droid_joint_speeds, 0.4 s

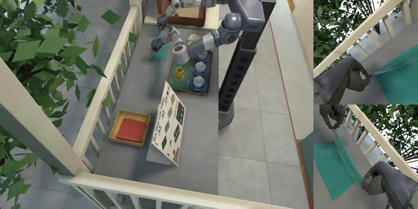R joints 63 54 -85 87 61 -52 -10, 550 -238 100, 5 3 -100, 87 49 6, 0, tips 16 40 123, 17 55 124, 7 45 63, -10 43 56, -22 42 51. L joints 21 70 -104 88 25 -69 86, 553 36 100, 11 2 -99, -99 -1 -11, 0, tips 16 -39 123, 16 -55 124, 7 -45 63, -10 -43 56, -22 -42 51. Torso joints 635. Base. Camera 309 1349 1270, 10 -56 -82, -98 -17 0

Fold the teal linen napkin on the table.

[0.22, -0.13, -0.18, 0.15, -0.12, 0.01, -0.01, 1.00, 0.000, 0.000, 0.000, 0.000, 0.000, 0.000, 0.000, 0.000, 0.000, 0.000, 0.000, 0.000, 0.000, 0.000, 0.000, 0.04, -0.12, -0.09, 0.10, -0.07, -0.07, 0.08, 1.00, 0.000, 0.000, 0.000, 0.000, 0.000, 0.000, 0.000, 0.000, 0.000, 0.000, 0.000, 0.000, 0.000, 0.000, 0.000, 0.000, 0.000, 0.000, 0.000]
